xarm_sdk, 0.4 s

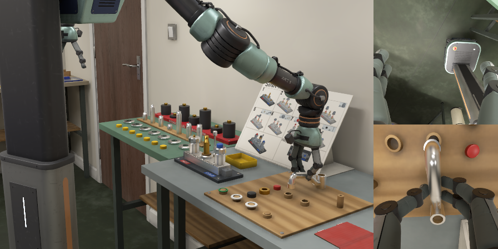R 319 -638 61, 0 2 -100, 46 89 2, 12, tips 0 -16 145, 12 13 147, -12 14 146. L 411 361 322, 0 0 -100, 0 -100 0, 126, tips 0 75 145, 12 -74 147, -12 -74 147. Base. Camera -973 -981 531, 84 48 -24, 50 -87 0
right.set_servo_cartesian([318.8, -638.2, 61.0, 179.0, -0.8, 152.8])
right.set_gripper_position(79)
right.move_thumb(0.0, -15.6, 145.1)
right.move_index(11.5, 13.0, 146.6)
right.move_middle(-11.5, 13.5, 146.2)
left.set_servo_cartesian([411.4, 360.7, 322.4, -179.9, 0.2, 0.0])
left.set_gripper_position(850)
left.move_thumb(0.0, 75.2, 145.4)
left.move_index(11.5, -74.1, 146.5)
left.move_middle(-11.5, -74.1, 146.5)
base.move(0.0, 0.0, 0.0)

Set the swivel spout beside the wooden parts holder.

right.set_servo_cartesian([318.2, -638.7, 59.9, 179.1, -0.7, 152.8])
right.set_gripper_position(0)
right.move_thumb(0.0, 4.3, 136.1)
right.move_index(11.5, -3.5, 139.5)
right.move_middle(-11.5, -1.9, 139.3)
left.set_servo_cartesian([410.9, 360.7, 322.6, -180.0, 0.1, 0.0])
base.move(0.1, 0.0, 0.0)
